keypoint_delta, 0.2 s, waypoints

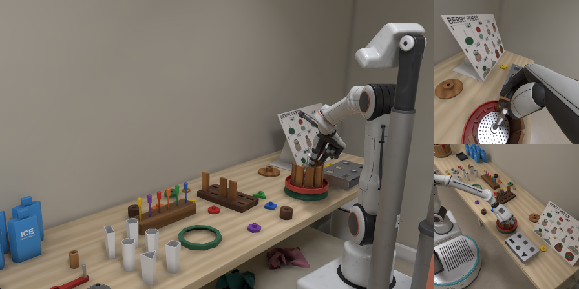R 433 603 1780, -25 93 26, 68 -2 73, 14, tips 21 48 177, 34 83 178, 9 84 178, -14 61 80, -31 60 72. Base. Camera 734, 1 29 96, 100 -2 0

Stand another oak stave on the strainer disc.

R500489500490500488510499510t500493499i500509499m500508499r500498505l501498505
